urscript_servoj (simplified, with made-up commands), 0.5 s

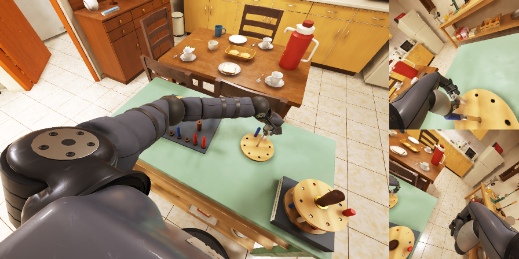R joints -25 131 31 114 94 -49 53, 530 -275 405, 0 0 -100, 100 0 0, 0, tips 21 44 80, 18 48 125, 6 44 75, -10 40 66, -23 39 60. L joints 57 22 -71 68 49 -45 18, 666 65 69, 4 -2 -100, -87 50 -5, 6, tips 14 -36 124, 24 -57 125, 6 -57 125, -10 -43 55, -22 -42 50. Torso joints 829. Base. Head 39 52. Camera 108 47 673, 47 38 -79, 63 -78 0
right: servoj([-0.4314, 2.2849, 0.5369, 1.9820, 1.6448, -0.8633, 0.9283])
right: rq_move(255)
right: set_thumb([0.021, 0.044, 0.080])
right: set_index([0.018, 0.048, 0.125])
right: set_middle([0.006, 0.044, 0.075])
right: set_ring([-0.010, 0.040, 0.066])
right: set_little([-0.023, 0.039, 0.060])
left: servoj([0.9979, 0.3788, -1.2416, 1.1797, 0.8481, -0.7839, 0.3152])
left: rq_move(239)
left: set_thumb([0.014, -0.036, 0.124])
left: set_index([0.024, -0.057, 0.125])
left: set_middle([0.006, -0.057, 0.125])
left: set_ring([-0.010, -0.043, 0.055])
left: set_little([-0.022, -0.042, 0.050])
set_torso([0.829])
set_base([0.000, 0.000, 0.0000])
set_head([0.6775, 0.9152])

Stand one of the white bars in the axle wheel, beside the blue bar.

right: set_index([0.017, 0.048, 0.124])
right: set_middle([0.006, 0.043, 0.075])
right: set_ring([-0.010, 0.041, 0.067])
right: set_little([-0.022, 0.038, 0.060])
left: servoj([1.0182, 0.4005, -1.2290, 1.2296, 0.8560, -0.8281, 0.3268])
left: rq_move(214)
left: set_thumb([0.014, -0.030, 0.124])
left: set_index([0.024, -0.063, 0.125])
left: set_middle([0.006, -0.063, 0.125])
left: set_ring([-0.010, -0.042, 0.056])
set_base([0.000, 0.000, 0.0004])
